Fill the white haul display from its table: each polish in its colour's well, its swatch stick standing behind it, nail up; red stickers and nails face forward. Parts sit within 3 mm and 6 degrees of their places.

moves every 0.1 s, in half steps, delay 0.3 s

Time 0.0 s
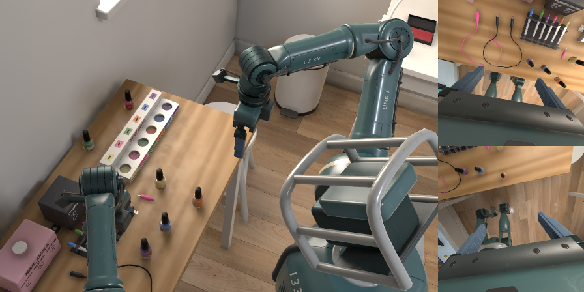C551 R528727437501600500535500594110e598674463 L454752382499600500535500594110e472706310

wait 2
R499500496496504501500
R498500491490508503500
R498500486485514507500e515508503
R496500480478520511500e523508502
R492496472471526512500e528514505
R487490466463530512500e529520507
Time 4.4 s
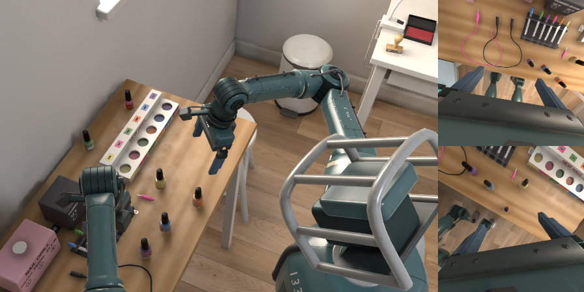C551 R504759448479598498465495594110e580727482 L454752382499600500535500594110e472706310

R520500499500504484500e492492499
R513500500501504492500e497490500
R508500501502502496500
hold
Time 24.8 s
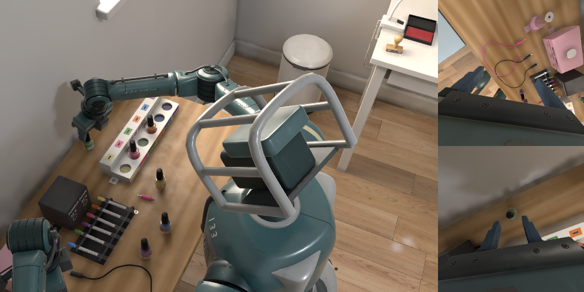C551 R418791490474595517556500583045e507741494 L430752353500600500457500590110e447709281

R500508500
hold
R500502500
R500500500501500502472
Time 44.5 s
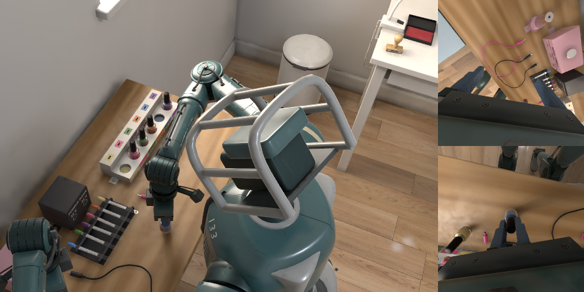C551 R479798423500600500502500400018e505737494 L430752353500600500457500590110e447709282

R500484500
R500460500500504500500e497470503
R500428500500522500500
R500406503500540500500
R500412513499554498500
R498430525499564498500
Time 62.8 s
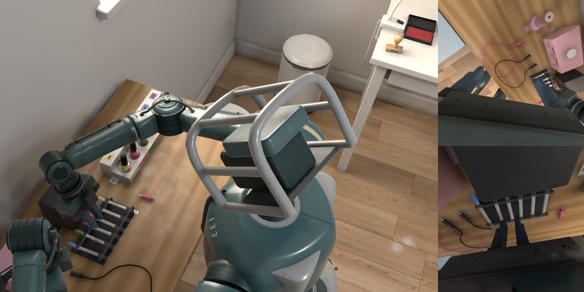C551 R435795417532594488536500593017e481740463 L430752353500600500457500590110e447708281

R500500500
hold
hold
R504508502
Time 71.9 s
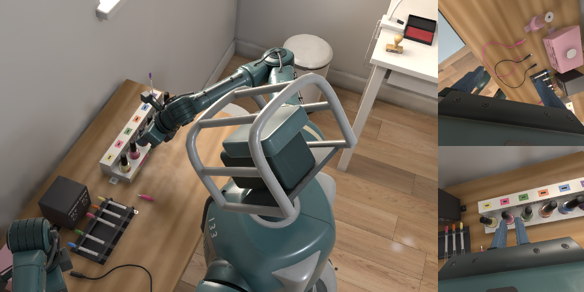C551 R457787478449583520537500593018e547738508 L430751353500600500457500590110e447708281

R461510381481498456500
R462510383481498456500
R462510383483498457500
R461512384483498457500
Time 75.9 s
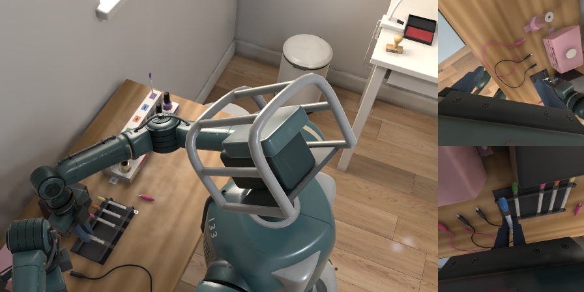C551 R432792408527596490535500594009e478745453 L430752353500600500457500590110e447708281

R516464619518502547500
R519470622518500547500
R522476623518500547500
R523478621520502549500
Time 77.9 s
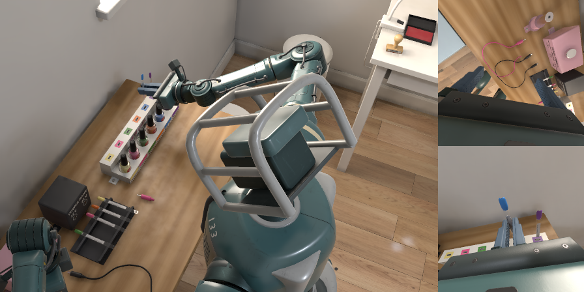C551 R454778523413534537539500592009e570728506 L430752353500600500457500590110e447708281

R500500500
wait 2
R500502500
R500506500
R500510500
R500512500
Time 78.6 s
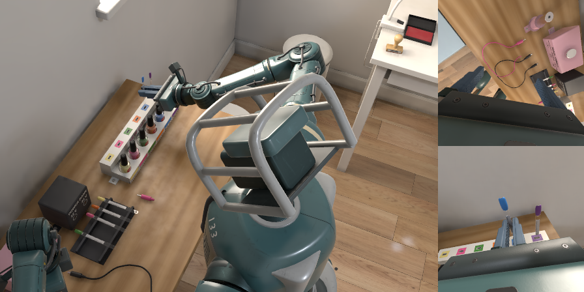C551 R454780523414534537539500592009e570729507 L430752353500600500457500590110e447708281

R500512500
R500512500
R500512500
R500510500
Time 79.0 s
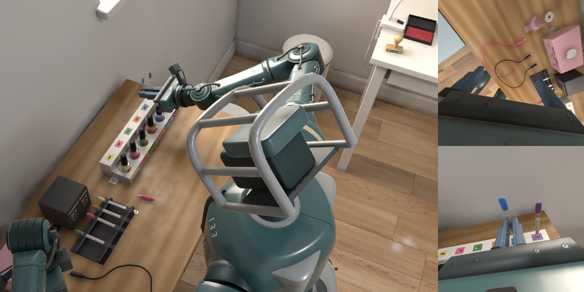C551 R454782523414534537539499592009e569730507 L430752353500600500457500590110e447708281

R500510500
R500510500
R500512500
R500512500
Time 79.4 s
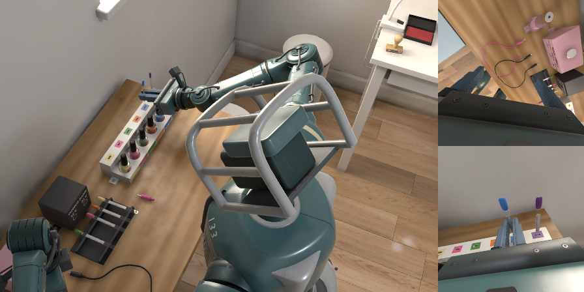C551 R454784523414534537539500592009e568731507 L430752353500600500457500590110e447708281

R500512500
R500510500
R500508500498500501500
hold
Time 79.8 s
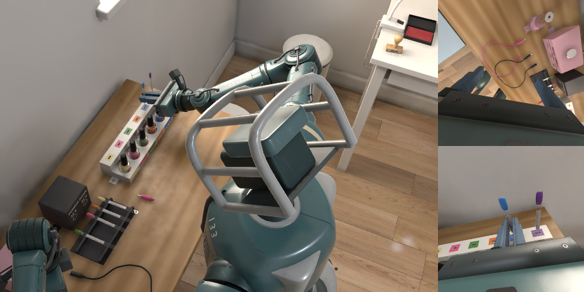C551 R454786523414534537539499592009e567732507 L430752353500600500457500590110e447708281

hold
hold
R500500500500500500512
hold
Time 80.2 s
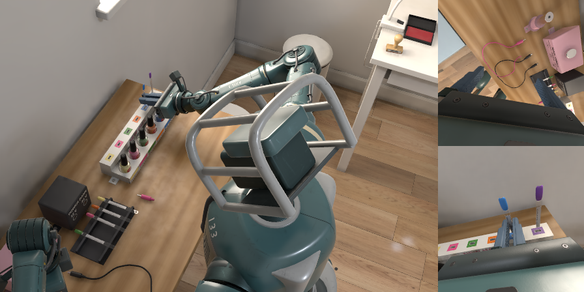C551 R454788523413534537539500592009e567732507 L430752353500600500457500590110e447708281

hold
hold
hold
hold
R515494493500500500506
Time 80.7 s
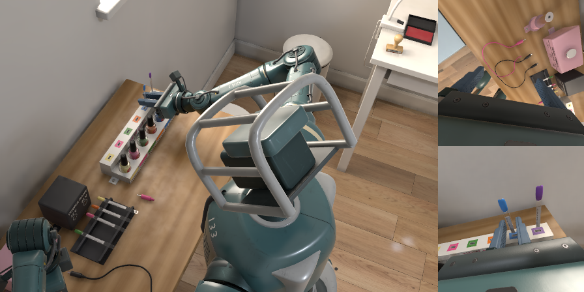C551 R454788523413534537539500592021e567732507 L430752353500600500457500590110e447708281

R533486483500500497500
R554478465498500494500
R564474446495500491500
R539480434493500482500
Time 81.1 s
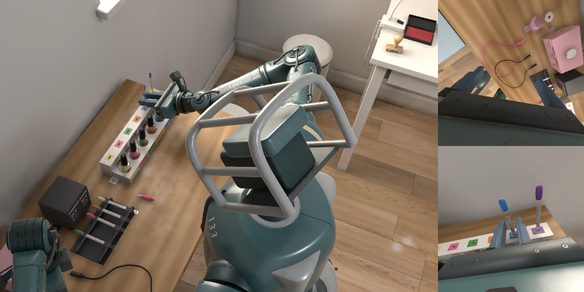C551 R455788522413534537539500592026e568732507 L430752353500600500457500590110e447708281

R504492427488500473500
R484500422486500467500
R476502416484500462500
R474504410480498454500
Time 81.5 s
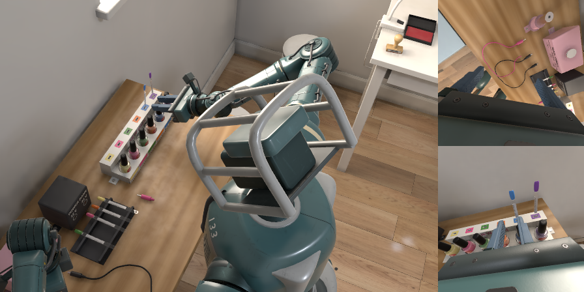C551 R466783512416542536539500592027e576723505 L430751353500600500457500590110e447708281

R470506402478498448491e395546517
R467508392475500445500e359548509
R465506383474500441500e333542493
R467508379473498437500
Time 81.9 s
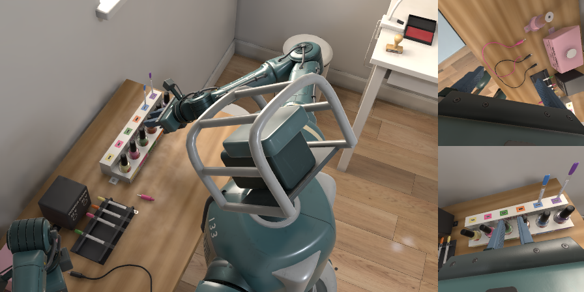C551 R462783494432567529539500592027e567731507 L430751353500600500457500590110e447708281

R467504379473498437500
R466506378473500437500
R466510378474500438500
R468520381476498440500e370502410
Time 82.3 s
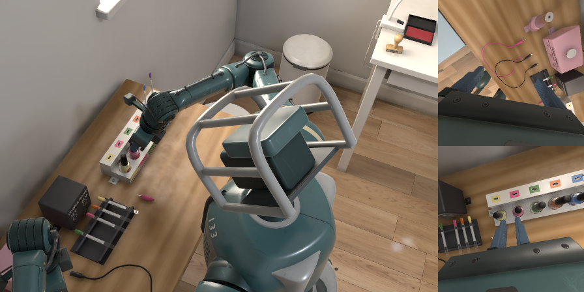C551 R454784470467593513539500592018e533739506 L430752353500600500457500590110e447708281

R470530392478500448500e396496412
R475542417483500464500e427506425
R483550442491500479500e457522442
R490548469495500491500
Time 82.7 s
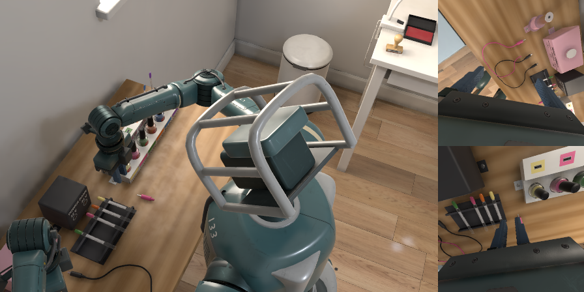C551 R447787444513599495538500592018e501742489 L430751353500600500457500590110e447708281

R494540487
R497530497500502500500
R500518500
R500508500
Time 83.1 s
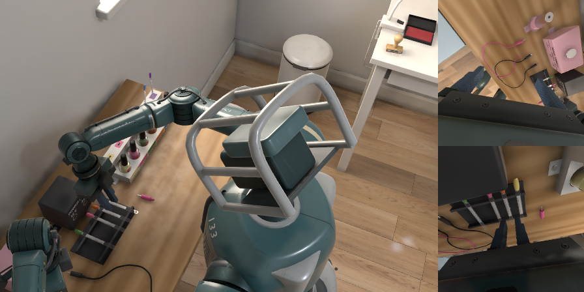C551 R443796431532594487538500592018e490745476 L430751353500600500457500590110e447708281

R500504500
hold
hold
hold
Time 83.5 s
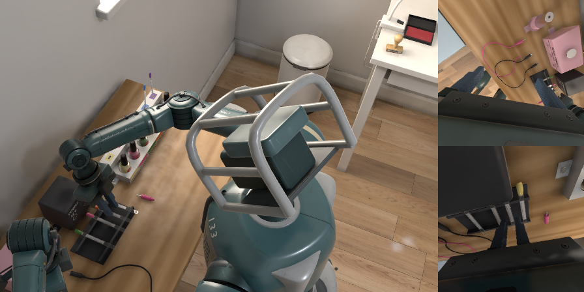C551 R443800430532594486539500592018e490747475 L430752353500600500457500590110e447708281

R501512502
R503524503
R503530503
R501528502
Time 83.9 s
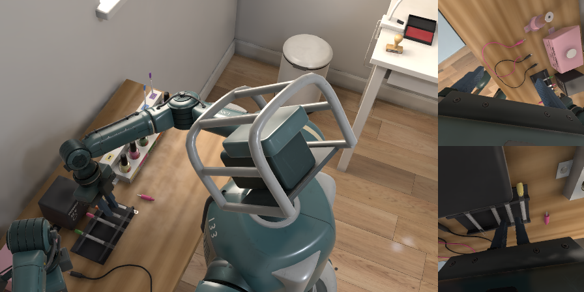C551 R443801430532594486539500592018e490747475 L430752353500600500457500590110e447708281

R500520500
R500510500
hold
hold
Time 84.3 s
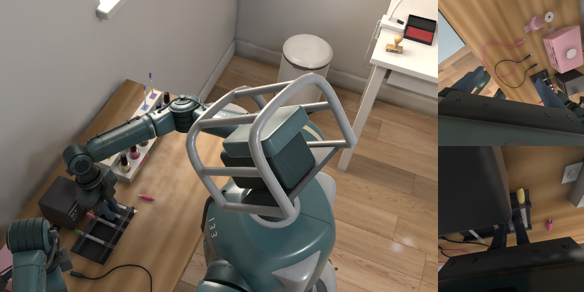C551 R443807431532594486539500592018e491750475 L430752353500600500457500590110e447708281

R500500500499502498490
hold
R500500500500500500500
hold
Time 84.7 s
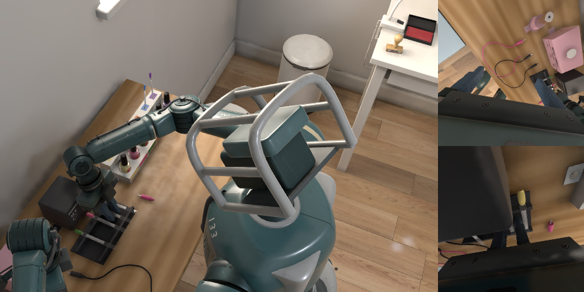C551 R443807431532594486539500592018e491751475 L430752353500600500457500590110e447708281

R500500500500500500497
hold
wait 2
R500482500
R500462500501500502500
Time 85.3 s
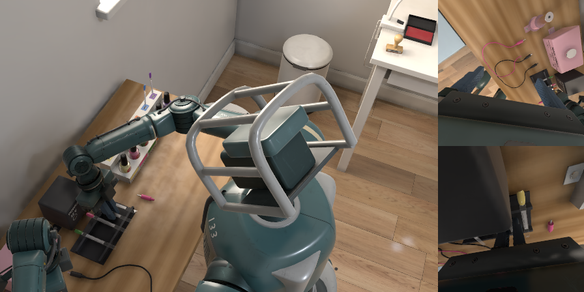C551 R443807431532594486540500592009e491751475 L430752353500600500457500590110e447708281

R498430501504500507500
R498404507507500515500
R497400534513500528500e521446547
R497412565519500541500e542442566
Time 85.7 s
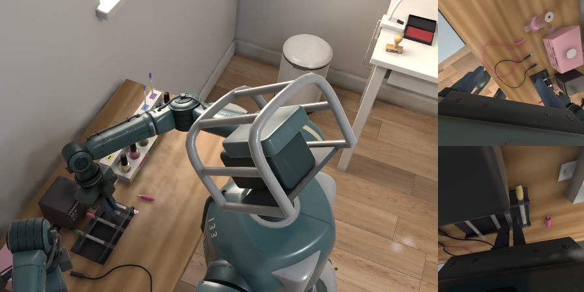C551 R443802431531594487540500592009e491749475 L430752353500600500457500590110e447708281

R499436592524500553500
R500458607525498558500
R503470612524500560500
R506472610526500562500
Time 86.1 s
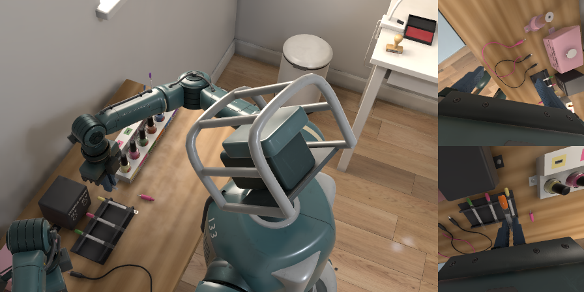C551 R442782440507600498540500592009e495738485 L430752353500600500457500590110e447708281

R510474609527500561500
R512476608526500559500
R514480608526500559500
R519482607527500561500
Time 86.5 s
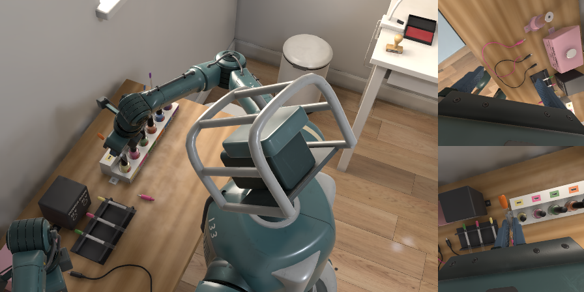C551 R443775464462591516539500592009e518735502 L430752353500600500457500590110e447708281

R519488604526500559500
R518494600525500555500
R513510593519498541500
R508524587512498527500
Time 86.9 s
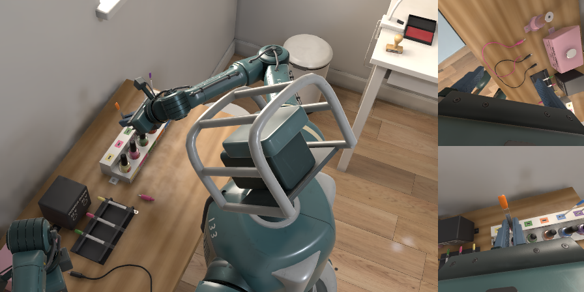C551 R447771487427561531539500592009e547735509 L430751353500600500457500590110e447708281

R503532566507500515500
R499536540
R497530518
R498522507
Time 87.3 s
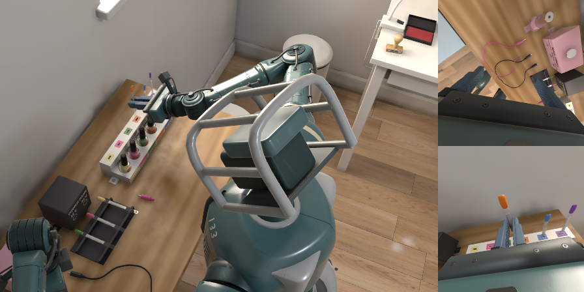C551 R450774507414536536539500592009e565732507 L430751353500600500457500590110e447708281

R498512501
R500506500
hold
hold
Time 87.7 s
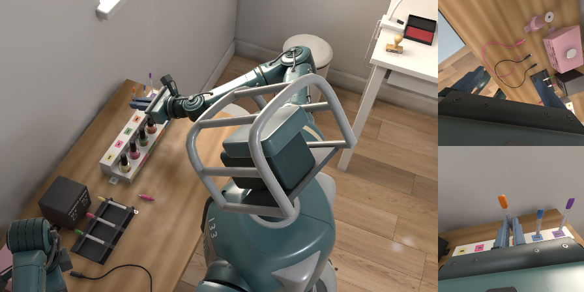C551 R449780510413534537539500592009e564734507 L430752353500600500457500590110e447708281

hold
R501502502
R501506502
R501510502
R500510500499498498500
R500510500
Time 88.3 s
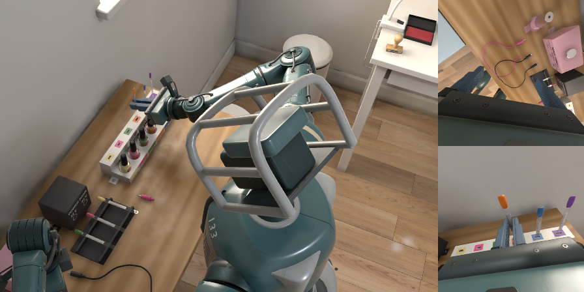C551 R449781510414534537539500592009e564734507 L430752353500600500457500590110e447708281

R500510500
R500512500
R500512500
R500512500
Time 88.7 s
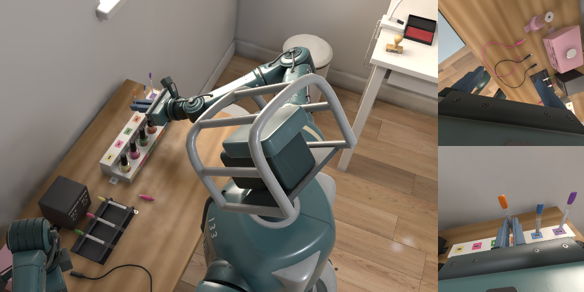C551 R449783510413535536538500592009e564734507 L430752353500600500457500590110e447708281

R500512500
R500512500e493500501
R500510500e493500501
R500508500e496500501
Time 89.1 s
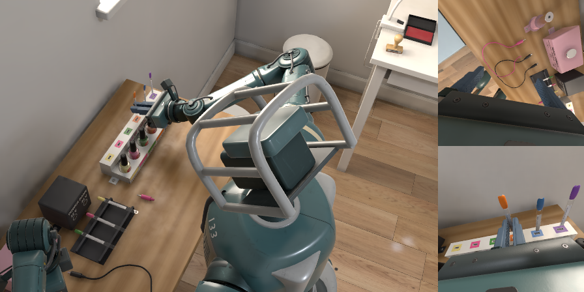C551 R449785510413535536538500592009e563735507 L430752353500600500457500590110e447708281

R502512499
R500510500
hold
hold
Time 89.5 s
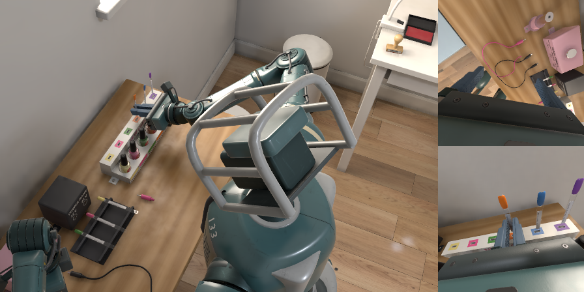C551 R449788510413535536538500592009e562736507 L430752353500600500457500590110e447708281

R500500500500500500512
hold
hold
hold
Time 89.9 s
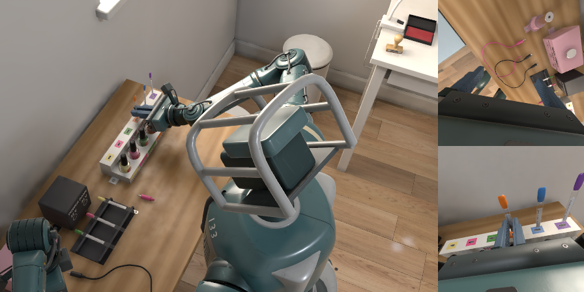C551 R449789510413535536538500592009e562736507 L430751353500600500457500590110e447708281

hold
hold
R513492494500500500506
R530480486
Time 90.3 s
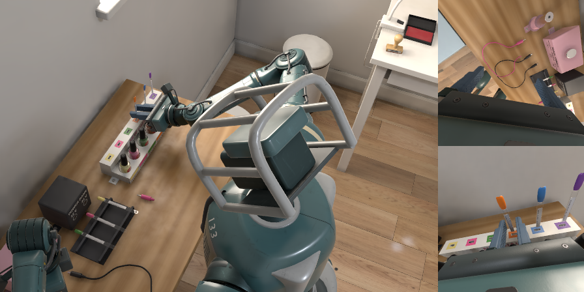C551 R449789510413535536538500592021e562736507 L430752353500600500457500590110e447708281

R543468461497500497500
R547462435496500493500
R527466410492502481500
R502476394485502466500
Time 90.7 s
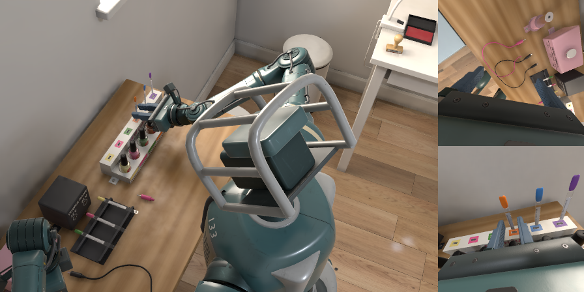C551 R452787509413535536538500592027e565734507 L430752353500600500457500590110e447708281

R482488382480500454500
R473496380478500448491
R467500379477500444500e340532495
R467502382477500444500e330518478
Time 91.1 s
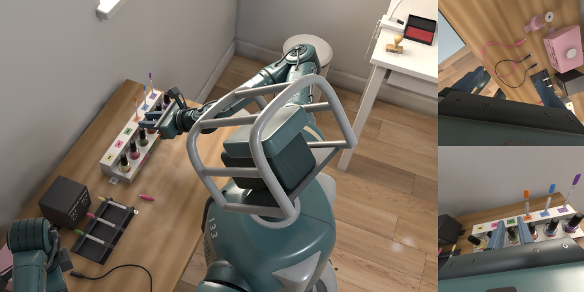C551 R458780491420549534540501592027e565732507 L430751353500600500457500590110e447708281

R467500382477500444500e333508459
R467502382475500445500e344508440
R465500380475500445500e356504427
R467502382475500445500e369500414
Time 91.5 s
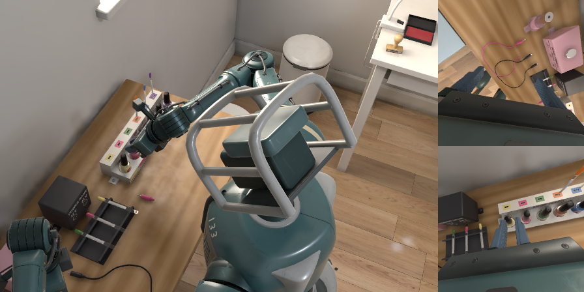C551 R452779466446581523540500592018e534739506 L430751353500600500457500590110e447708281

R467504382476502447500e384500404
R465512383476500447500e398488400
R466530390476500450500e414494397
R469548403480502454500
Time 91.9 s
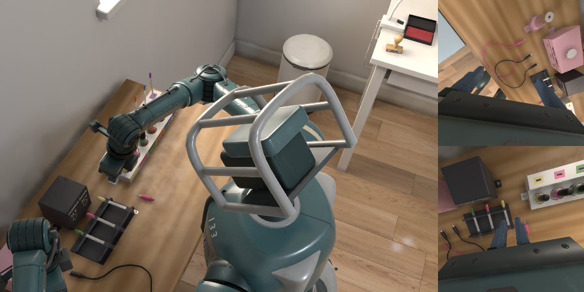C551 R444779440484598507540500592018e502740491 L430752353500600500457500590110e447708281

R479564429485502466500
R486570455489500481500
R493564480495500491500
R496550493
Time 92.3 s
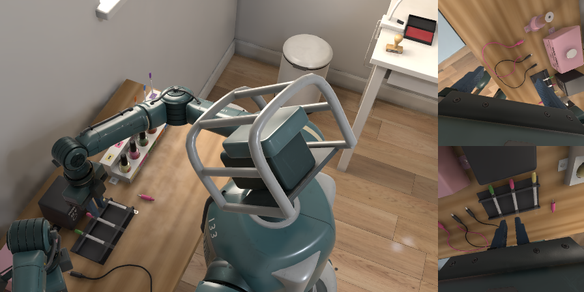C551 R437785417522597491541499591018e483740469 L430752353500600500457500590110e447708281

R499532498
R500520500
R498510501
R500506503
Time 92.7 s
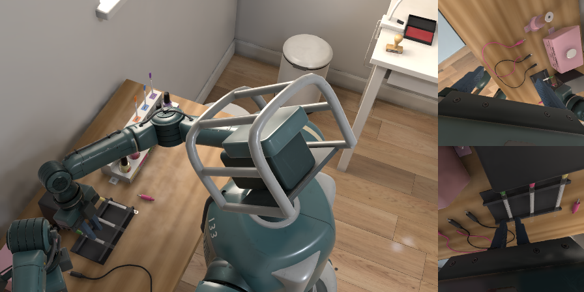C551 R435798411532594487541499591018e480746459 L430751353500600500457500590110e447708281

hold
hold
hold
R500512500499500498500
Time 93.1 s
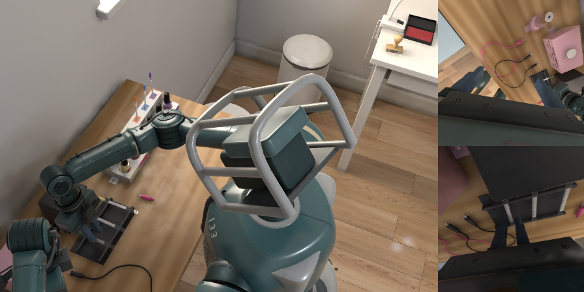C551 R435801411531594487541500591018e481748459 L430752353500600500457500590110e447708281

R498524501497500497500
R500530500
R500528500499500498500
R499518498
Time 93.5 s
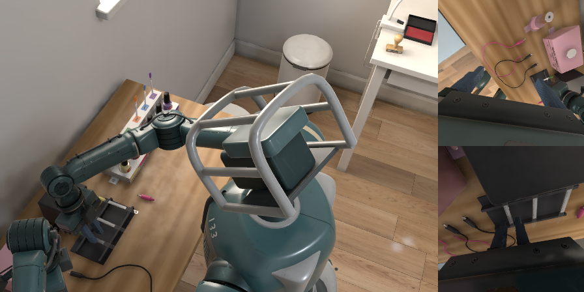C551 R435802411532594486541500591018e481748459 L430752353500600500457500590110e447708281

R500510500
hold
R500500500
hold
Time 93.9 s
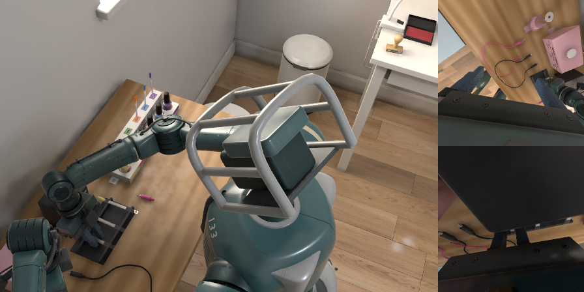C551 R435807411533593485541500591018e481751457 L430752353500600500457500590110e447708281

R500500500500500500490
R500500500
hold
R500500500500500500497
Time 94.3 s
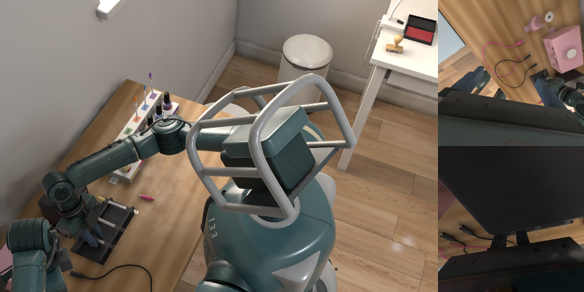C551 R435807411533593485541500591017e481751457 L430752353500600500457500590110e447708281

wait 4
R500482500
R500460500501500502500
R498428501504500507500e495464519
R499404508506500513500e500450534
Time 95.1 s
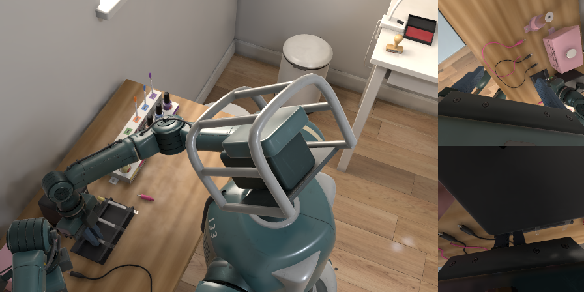C551 R435808411533593485541500591009e481751457 L430752353500600500457500590110e447708281

R499400540512498527500e513448559
R499416574519498541500e531450584
R501438604524500553500
R502458618526500559500
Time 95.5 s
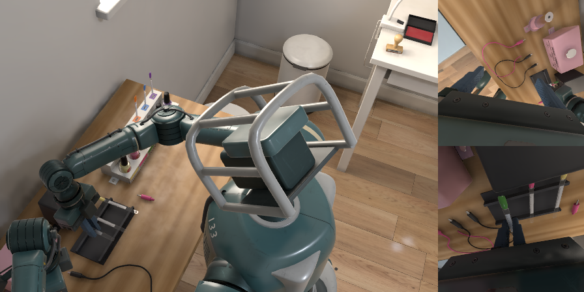C551 R435793411528595488541500591009e481744461 L430751353500600500457500590110e447708281

R508468621527500561500
R512472620527498561500
R513474619527498561500
R516476619527500561500
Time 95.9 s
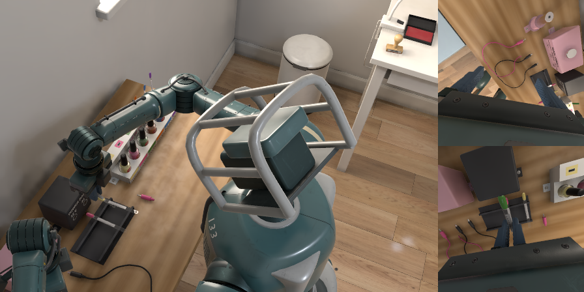C551 R435779432491599504540500592009e492735482 L430752353500600500457500590110e447708281

R519478617526500562500e639504564
R522482617528500562500e645504549
R523488619527500561500e646506532
R522498617525500558500e636506517
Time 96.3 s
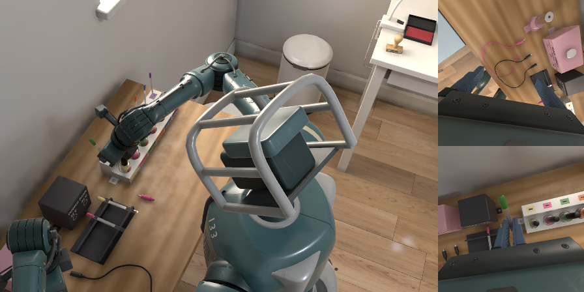C551 R438773458448582523540500592009e516735501 L430752353500600500457500590110e447708281

R517512605519498541500e603498505
R510524590512498524500
R503532563506500510500
R500536537
